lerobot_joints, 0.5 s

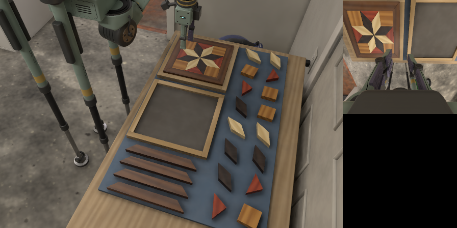R joints -74 115 51 128 -134 -102 -68, 498 -13 219, 0 1 -100, 0 -100 -1, 39. Torso joints 609. Base. Camera 716 -826 878, -19 58 -79, 95 31 0
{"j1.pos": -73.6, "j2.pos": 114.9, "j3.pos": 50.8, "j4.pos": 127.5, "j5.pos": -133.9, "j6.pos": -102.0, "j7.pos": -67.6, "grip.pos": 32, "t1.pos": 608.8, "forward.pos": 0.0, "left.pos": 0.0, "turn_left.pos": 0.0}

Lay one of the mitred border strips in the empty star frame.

{"j1.pos": -41.0, "j2.pos": 115.0, "j3.pos": 60.6, "j4.pos": 121.7, "j5.pos": -126.8, "j6.pos": -99.0, "j7.pos": -90.5, "grip.pos": 31, "t1.pos": 608.9, "forward.pos": -0.2, "left.pos": 0.0, "turn_left.pos": 0.0}
